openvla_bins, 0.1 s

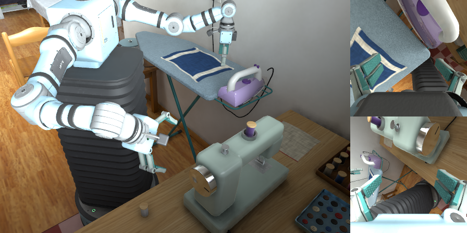R -22 79 741, 50 31 81, -31 94 -17, 120. L 226 -270 1281, 0 80 60, -15 59 -79, 120. Camera 819, 0 -80 -60

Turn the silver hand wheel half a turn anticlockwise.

133 137 127 149 144 153 255 128 128 128 128 128 128 255
